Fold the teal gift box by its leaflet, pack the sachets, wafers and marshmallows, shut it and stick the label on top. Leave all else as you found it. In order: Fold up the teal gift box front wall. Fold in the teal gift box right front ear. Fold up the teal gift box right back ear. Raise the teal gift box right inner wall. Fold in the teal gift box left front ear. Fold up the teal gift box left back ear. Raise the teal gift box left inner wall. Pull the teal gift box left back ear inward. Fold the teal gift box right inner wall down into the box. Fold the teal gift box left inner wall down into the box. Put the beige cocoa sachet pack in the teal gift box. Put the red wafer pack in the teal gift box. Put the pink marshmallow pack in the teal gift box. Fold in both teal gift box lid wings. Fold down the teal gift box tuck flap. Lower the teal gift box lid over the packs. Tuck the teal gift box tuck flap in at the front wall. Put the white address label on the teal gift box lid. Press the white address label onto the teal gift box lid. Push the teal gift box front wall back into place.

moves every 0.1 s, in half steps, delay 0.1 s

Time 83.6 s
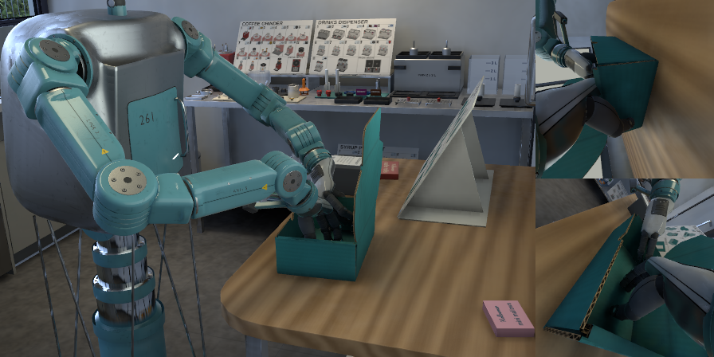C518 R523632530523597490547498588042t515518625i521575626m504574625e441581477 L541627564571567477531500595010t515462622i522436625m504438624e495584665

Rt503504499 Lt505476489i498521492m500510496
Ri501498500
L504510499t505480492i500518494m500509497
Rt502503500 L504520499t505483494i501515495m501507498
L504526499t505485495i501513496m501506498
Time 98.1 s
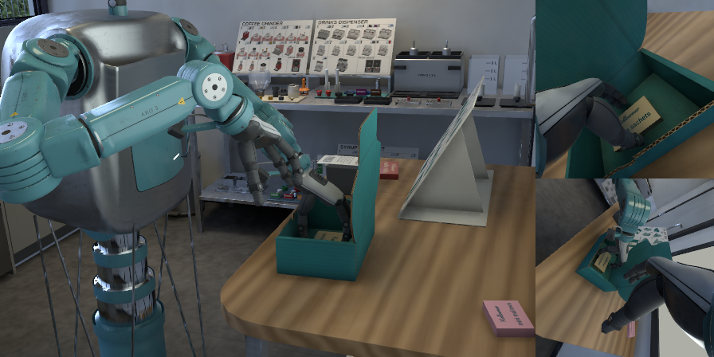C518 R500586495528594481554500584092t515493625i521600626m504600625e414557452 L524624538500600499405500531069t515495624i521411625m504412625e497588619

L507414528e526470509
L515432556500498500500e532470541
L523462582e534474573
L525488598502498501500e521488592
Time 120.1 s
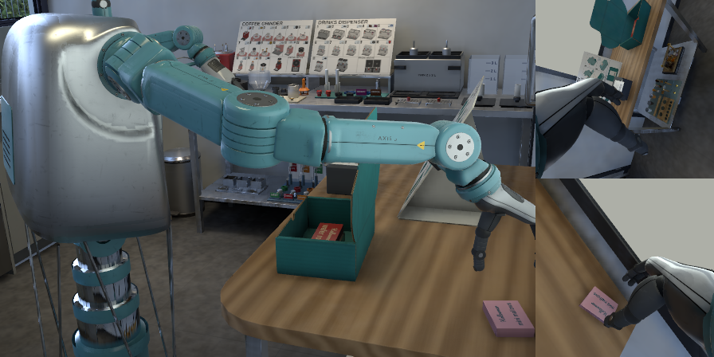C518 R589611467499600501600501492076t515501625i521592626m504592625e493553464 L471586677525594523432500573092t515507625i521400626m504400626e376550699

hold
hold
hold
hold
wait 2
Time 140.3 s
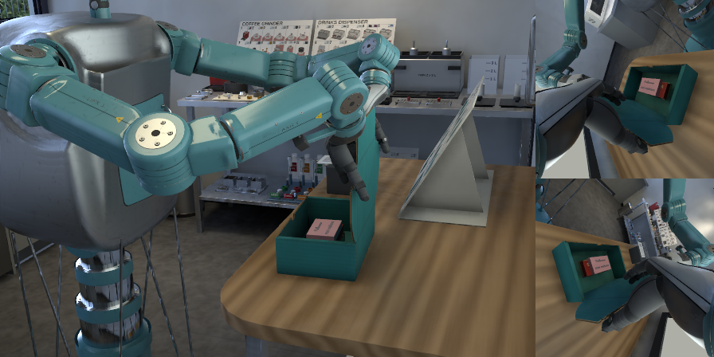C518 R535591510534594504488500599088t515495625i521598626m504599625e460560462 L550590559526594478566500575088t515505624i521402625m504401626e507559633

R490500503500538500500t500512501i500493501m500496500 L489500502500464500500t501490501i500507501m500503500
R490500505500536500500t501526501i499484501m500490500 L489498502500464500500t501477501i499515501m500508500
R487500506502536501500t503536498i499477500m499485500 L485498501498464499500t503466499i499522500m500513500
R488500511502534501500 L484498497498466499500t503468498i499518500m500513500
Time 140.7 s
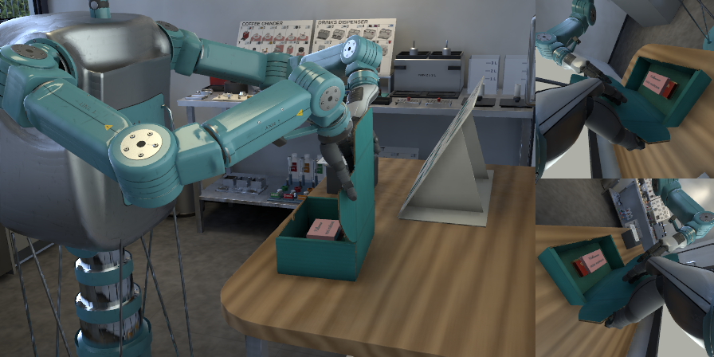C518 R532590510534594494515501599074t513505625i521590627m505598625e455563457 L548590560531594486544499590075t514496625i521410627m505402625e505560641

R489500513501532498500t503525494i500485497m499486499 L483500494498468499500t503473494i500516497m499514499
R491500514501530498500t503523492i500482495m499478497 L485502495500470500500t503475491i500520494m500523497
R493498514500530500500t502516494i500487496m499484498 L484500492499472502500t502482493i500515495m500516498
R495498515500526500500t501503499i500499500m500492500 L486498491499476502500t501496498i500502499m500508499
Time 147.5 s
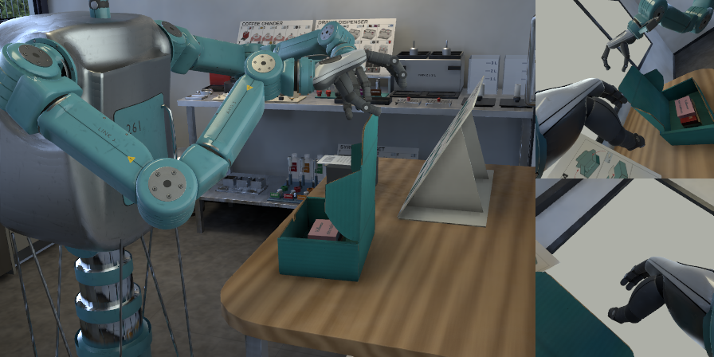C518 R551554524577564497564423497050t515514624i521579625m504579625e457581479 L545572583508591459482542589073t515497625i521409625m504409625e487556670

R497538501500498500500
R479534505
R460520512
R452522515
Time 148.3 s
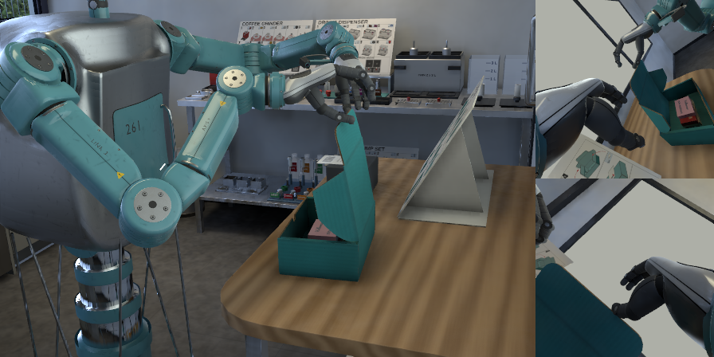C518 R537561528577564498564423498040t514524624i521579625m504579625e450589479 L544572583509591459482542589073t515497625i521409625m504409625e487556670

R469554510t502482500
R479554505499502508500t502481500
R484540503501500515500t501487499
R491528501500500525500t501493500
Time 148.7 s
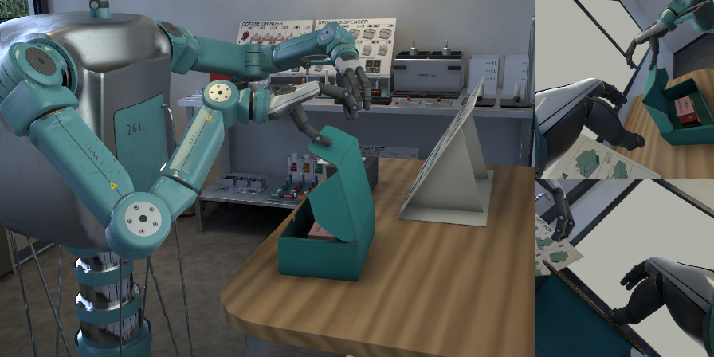C518 R530570530573568498568426498055t516509624i521579625m504579625e444594480 L545572583508591459482542589073t515497625i521409625m504409625e487556670

R498524499501500534500t500495500
R504522499500500536500t499496500
R508520501500500536500t498496500e534472512
R508522501500500538500t497496500e539462503
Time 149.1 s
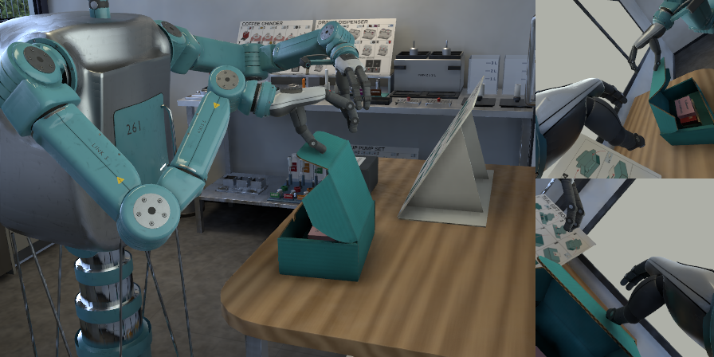C518 R529574531556583499583444497053t517512624i521579625m504579625e448592482 L545572583508591459482542589073t515497625i521409625m504409625e487556670

R509524499500500538500e540458495
R511526499500500538500t497495501e536456493
R511528498501500539500t498498501i500499500m500499500e534454495
R510528497502502537500t498503500i500497500e531456496
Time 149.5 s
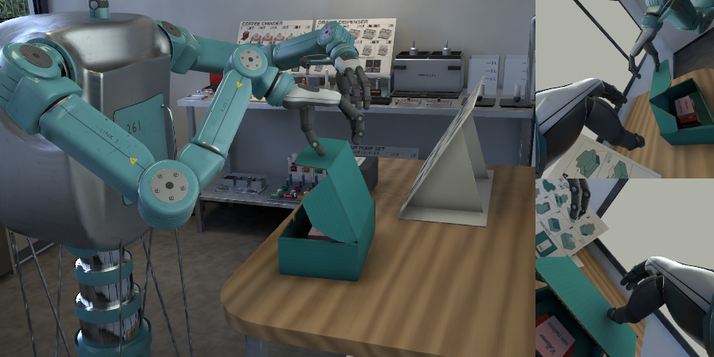C518 R530577531531595499595469497051t517513624i521579625m504579625e457582482 L545572583508591459482542589073t515497625i521409625m504409625e487556670

R508528496500504536500t499510499i500493499m500497499e528458497
R506526496500508536500t500519497i500488498m500493499e527458501
R505524493503510535500t500520496i499487497m500492498e524460504
R506526494503512535500t501519496i499488498m500492499e520462505
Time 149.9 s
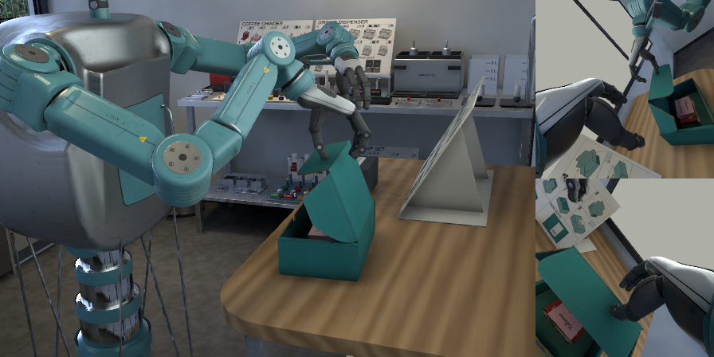C518 R530582531504600500600496492034t516523623i521570624m504574624e464572483 L545572583508591459482542589073t515497625i521409625m504409625e487556670

R506526494502512530500t500494502i500505502m500500501e518464504
R503520497501506509500t500489503e505480487
R501516498498500487500t499490503i501507502m500500502e491498470
R497516497496498473500t499503500i500498500m500499500e483514464
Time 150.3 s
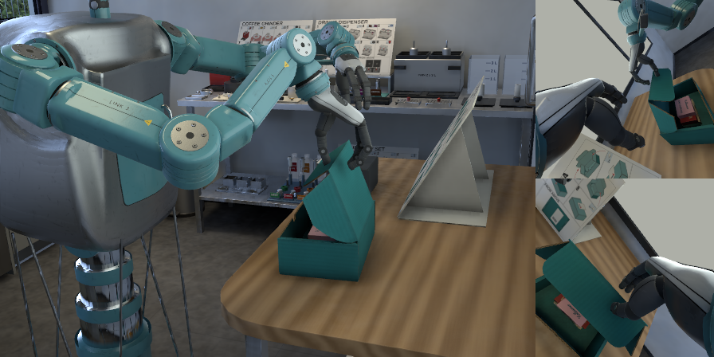C518 R530585530491600502599509487035t516522624i521571625m504572625e467565483 L545572584508591459482542589073t515497625i521409625m504409625e487556670

R497516497496496469500t500509499i500494499
R499518496495494466500m500499499
R502518494495494465500
R501514496496494463500
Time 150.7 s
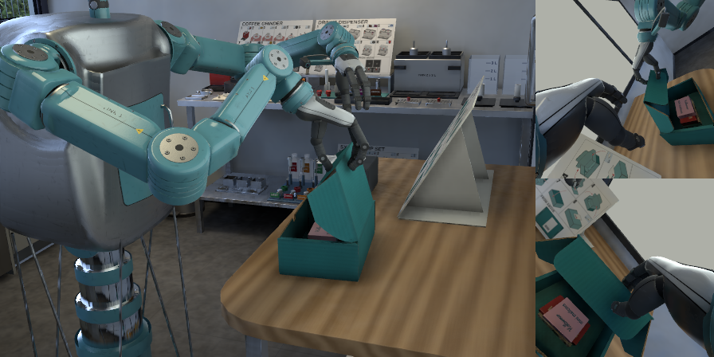C518 R531587530514599498598486490027t516527624i521567625m504570625e463569476 L545572583508591459482542589073t515497625i521409625m504409625e487556670

R501512498497492465500t499502500i500498500
R501510498499494478500
hold
Ri500497499
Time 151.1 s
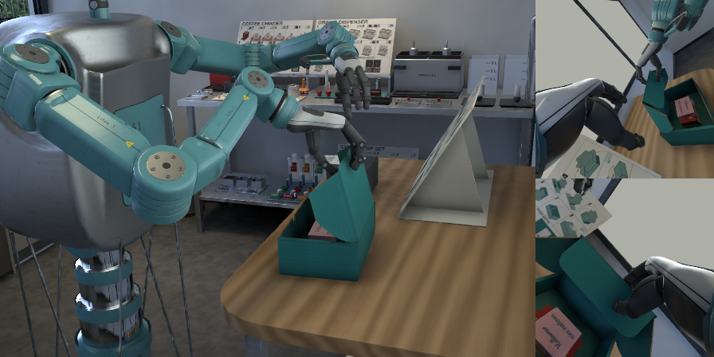C518 R531588529533594498594467494025t516529624i521567625m504570625e458574471 L545572583508591459482542589073t515497625i521409625m504409625e487556670

hold
R501504498499500502500
R503502499500502513500
R504498499502506524500i500498500
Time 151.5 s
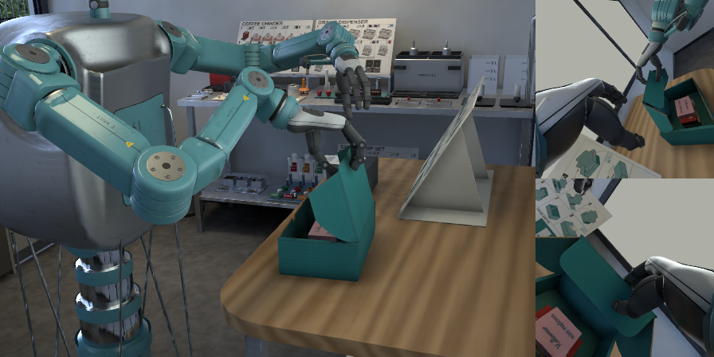C518 R531588529532595498595468494025t516529624i521567625m504570625e458574471 L545572583508591459482542589073t515497625i521409625m504409625e487556670

R506496500502506530500t500501500i500499500
R506494500503506533500t500500499i500501500m500501500
R504494499504506531500t500499500i500501500m500502500e526468522
R504494499502504530500t500501500i500499500m500501500e525460515
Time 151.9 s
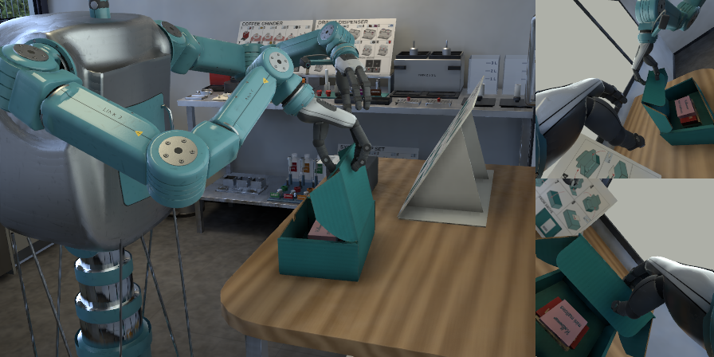C518 R532587529510600500599490489028t516527624i521569625m504571625e463570476 L545572583508591459482542589073t515497625i521409625m504409625e487556670

R504494499502504526500t500501500i500499500m500501500e522454510
R502492501501504522500t500499500i500501500m500503500e517458506 L501500496
R500492500502502513500t499492500i500506499m500507500e511472504 L502500475
R503490499t499495500i500502499m500502500 L504498453
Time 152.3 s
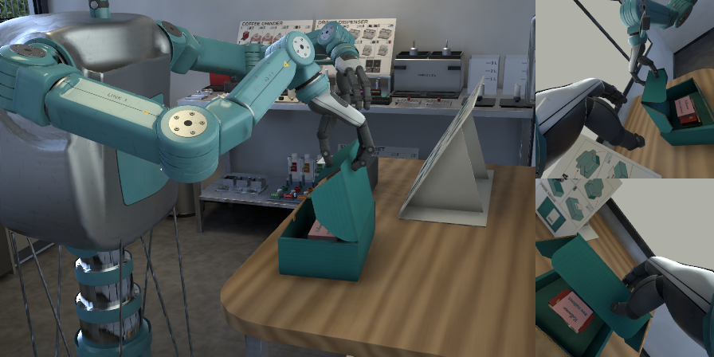C518 R531585529491600501599509486034t516524624i521572626m504573625e467561478 L545572583508591459482542589073t515497625i521409625m504409625e487556669

R503490499t499490500i500507500m500505501 L506498434
R500490500t499493500i500503500m500501500e502486494 L508496427500498500500
R500488500t499488500i500507501m500506501 L508496433
R501484498t499493500i500502500m500502500 L506498445
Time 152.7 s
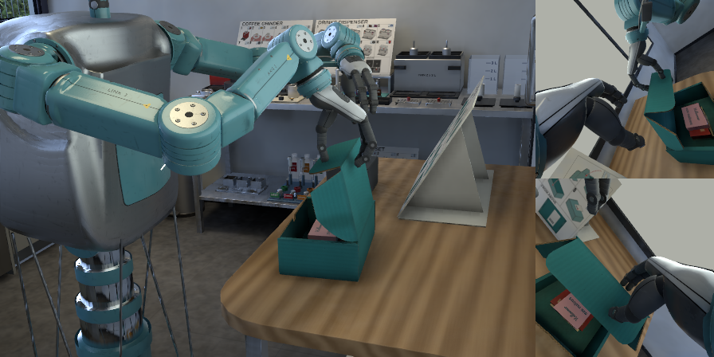C518 R532583529491600501599509486048t515514624i521578625m504578625e468558478 L546571568508591459481542589073t515497625i521409625m504409625e493558661

R499460497501496496500t500489499i500507500m500507500e505464487 L502500469500498500500
R498436493502492494500t500494500i500502500m500503500e503440472
R497444484504482489500t500495500i500507500m500508500e493460459
R496470475505472485500t500497501i500508500m500508500
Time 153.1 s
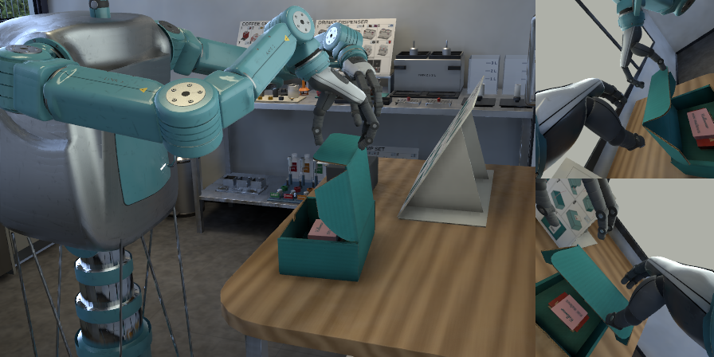C518 R531573528494600502599506490064t515504624i521583625m504584625e469550475 L547571563509591459480542589073t515497625i521409625m504409625e497559656

R497490472506468483500t500499500i500507500
R497496472507468481500
R495500471507468481500
R495500471507468481500 L500500500
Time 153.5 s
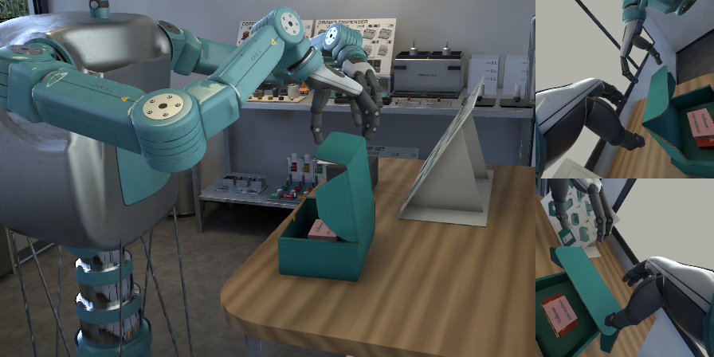C518 R531571522507600506599492514073t515503624i521591625m504591625e463552464 L547571563509591459480542589073t515497625i521409625m504409625e497559656

R497502472507468481500
R497502472507466481500
R498502470507466481500
R498502470507468481500
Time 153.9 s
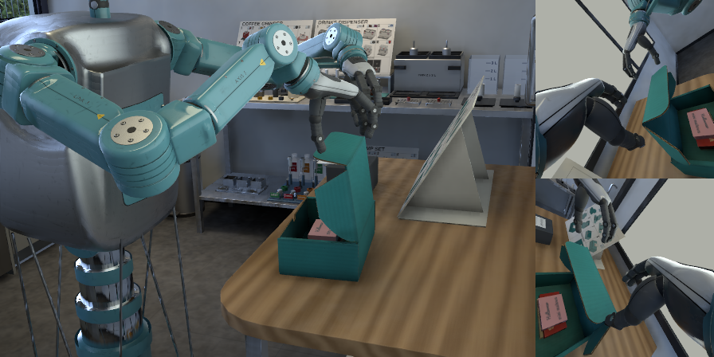C518 R531571516519597514590478537073t515503624i521591625m504591625e454557454 L547571563509591459480542589073t515497625i521409625m504409625e497559656

R498502470506468483500
R497502472506468483500
R497502472507468481500
R497502472507470481500
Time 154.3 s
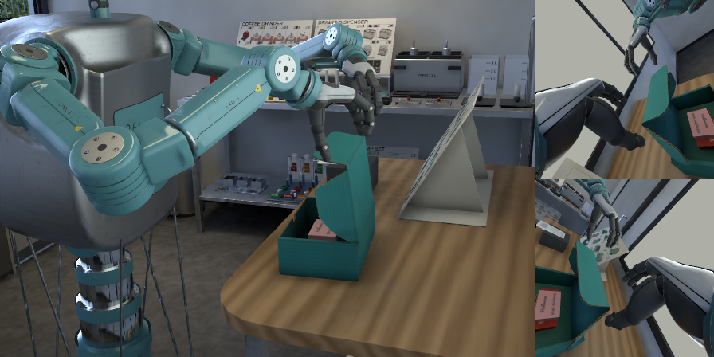C518 R530571511527593524575464556073t515503624i521591625m504591625e446561447 L547571563509591459480542589073t515497625i521409625m504409625e497559656

R498500480504482489500
hold
hold
hold
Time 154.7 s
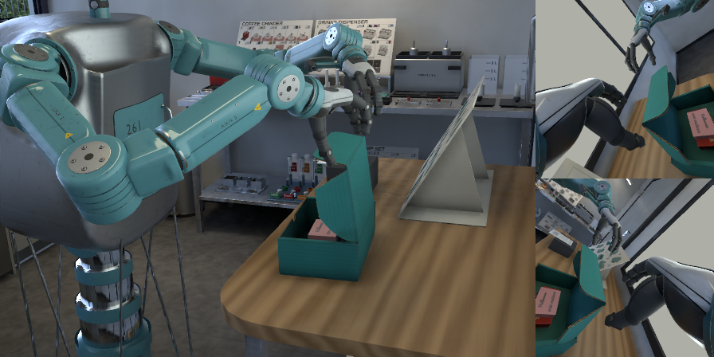C518 R530571508531591529565458563073t515503624i521591625m504591625e442563445 L547571563509591459480542589073t515497625i521409625m504409625e497559656

hold
hold
R499502502
hold
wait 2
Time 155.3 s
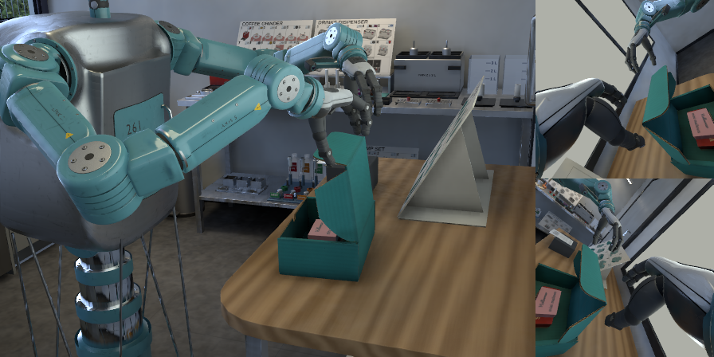C518 R530571508531591529566458563073t515503624i521591625m504591625e442563445 L547571563509591459480542589073t515497625i521409625m504409625e497559656

R503520503 L501518496
R507538505499500502500 L503538492
R510548508 L505548491502498501500
R510548508 L505548491
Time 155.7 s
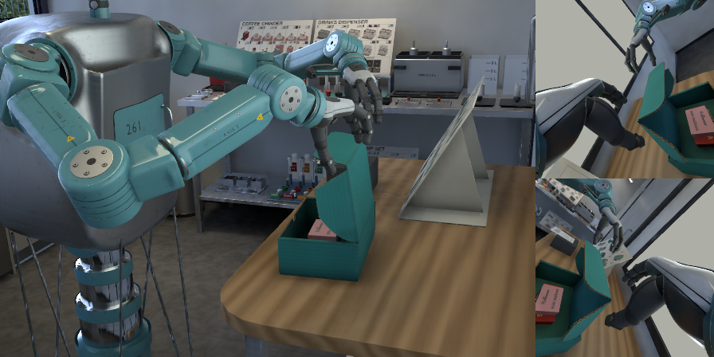C518 R531576508530591529566459563073t515503624i521591625m504591625e442565446 L547576562509591459480542589073t515497625i521409625m504409625e496561656

R508550507497502501500e500514506 L503548491
R506546506t500502500i500498500m500497500 L501546490503498499500t500498500i500502500m500502500
R502528507501508498500t501506500m500499500 L496530494498492499500t500495500i500504500
R492512510504512495500t500504500m500498500 L486512497494486498500t500499500i500502500m500502500
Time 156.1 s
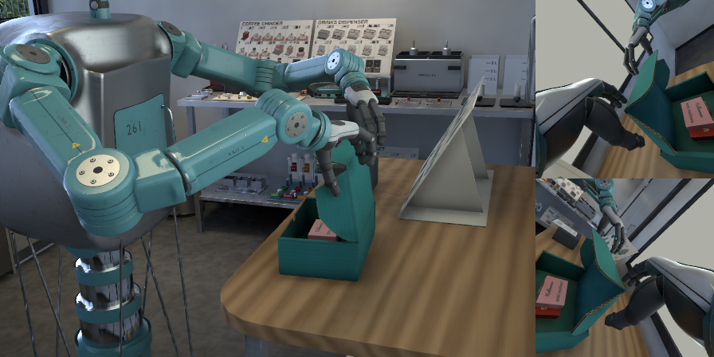C518 R533586510530591528567460562071t515503624i521590625m504590625e442568448 L548586560510591461479541589071t515496625i521410625m504410625e496565654

R483504511505514493500t500505500i500498500m500499500 L481502500492484497500t500496500i500503500m500502500
R483502511506518494500t501513500i500492500m500495500 L482502498492484497500t500487500i500509500m500505500e483494526
R487502513507524492500t500502500i500496500 L482504496491478497500t500496500i500504500
R488504515506528487500t501507500i500496500m500497500 L480504495487472494500t501492500i500506500m500504500
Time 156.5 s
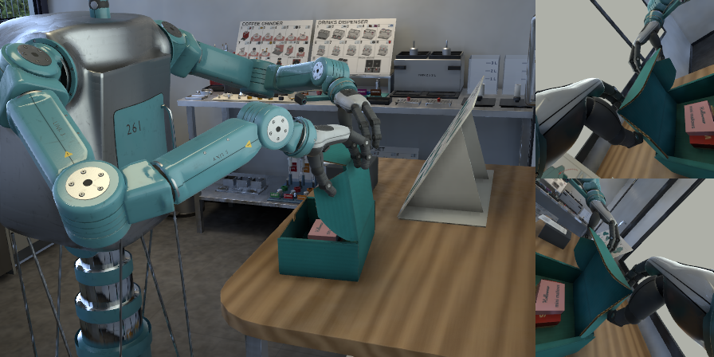C518 R530587512537589527572454552059t515512624i521585626m504587625e438572447 L545587560516589457469546583058t515489625i521417625m504414625e492565659

R481506517510524482500t501514499i500492500m500495500 L475506498482474492500t501485498i500510499m500507499
R473510516511518481500t502517498i500491499m500496499 L470510500478482490500t502480497i499513499m500507499
R468518514510506484500t502519497i499490499m500495499 L465518505482496492500t502482497i500511499m500506499
R464526513506494487500t501493501i500501500m500498500 L461526510489508494500t501494499i500504500m500501500
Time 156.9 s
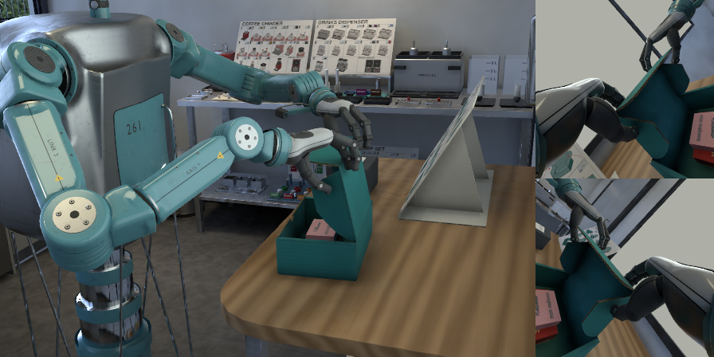C518 R526589515552581526573442536043t515522624i521578625m504582625e431583450 L539589559529581449459558570039t515477623i521425625m504421624e485570664

R464532511505486493500t500487501 L463534510495514496500t500503501i500499500m500498500
R468536508501482496500t500484502i501504501 L467538510496516499500t499508501i500496500m500496500
R477532505500486500500t501490500i500502500 L477534507500514500500m500497500
R484526503499490502500 L485528506502510501500m500500501
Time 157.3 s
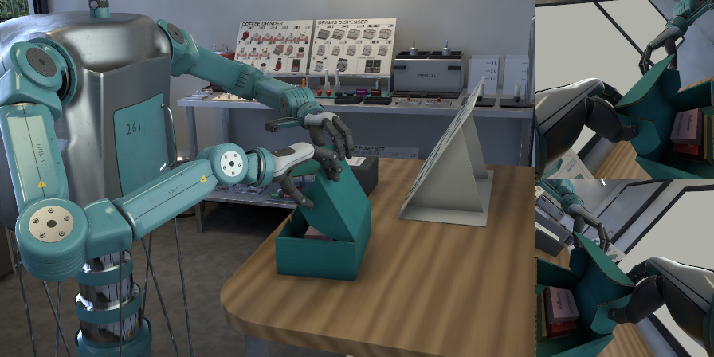C518 R519595518553578533566438542054t514511625i521580626m504580625e422585448 L532595561526578443468563571044t514480624i520422625m504420624e481567670

R488522504499490502500t501500499i500499499 L487522500502510501500m500502500e527448501
R489520502500492500500t501510500i500494500m500498500 L489520501500510500500t501501500m500502500e537432498
R492516499500494500500t501520498i500489499m500495499 L495516507i501501500e526444498
Rt502527496i500483498m500492499 Le511474499
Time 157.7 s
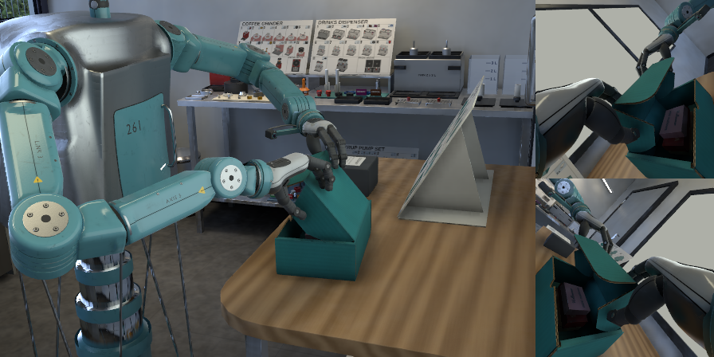C518 R516600518551578536563438546053t515512624i521580625m504579625e421582445 L529599562522578441473563573047t514483624i521421625m504421625e486557670

Rt501517497i500486498m500495499 L499504502502500501500
Rt501507500m500495500 L498502499t501499500
Rt500500501i500493499 Lt501498500
Rt499497501i500495500m500499501
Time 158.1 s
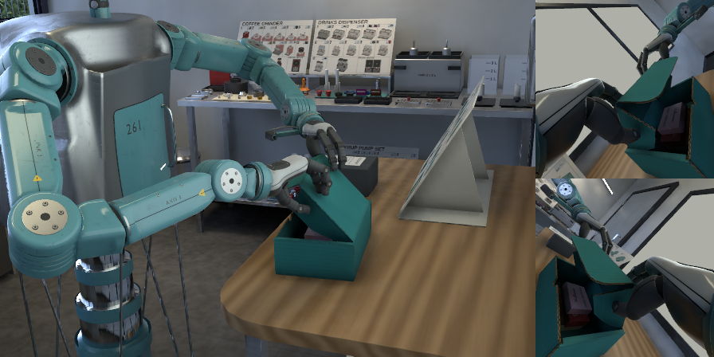C518 R516600518550578537563438547031t516527623i521573625m504572624e421582445 L529600562522579442473562574048t514484624i521422625m504421625e487554670

Rt499496501i500497500
Ri500498500m500501500 Lt501497500
Rt500498500m500501500
Ri500498500
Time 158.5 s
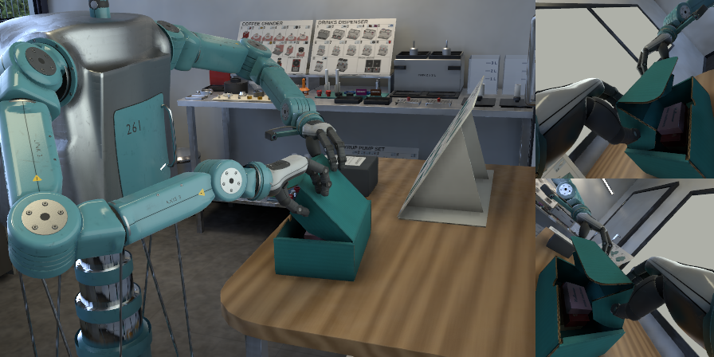C518 R516600518550579537563438547036t514522624i521573625m504572625e421582445 L529600562522579442473562574048t514484624i521422625m504421625e487554670

Rt501499500i500499500 Lt501497500
Rt501499500m500501500
Lt501497500
Rt501499500 Lt501497500
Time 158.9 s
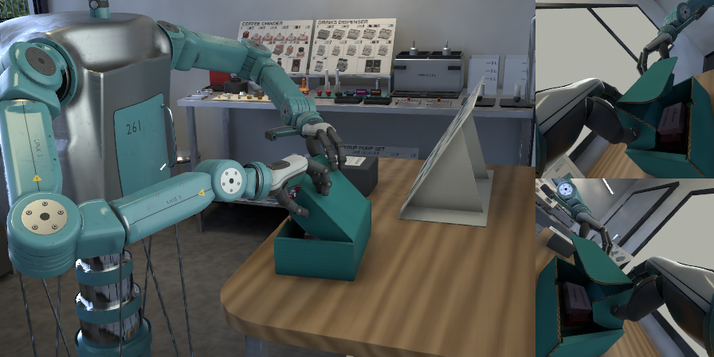C518 R516600518550579537563438547038t514520624i521574626m504573625e421581444 L529600562522579442473562574047t514483624i521422625m504421625e487554670

R503492499499504504500t501500500i500499500
R509470493498510512500t500501500i500499500 Lt501497500
R517454489497518520500t500501500i500501500
R525452490494522523500t500499500i500502500m500502500
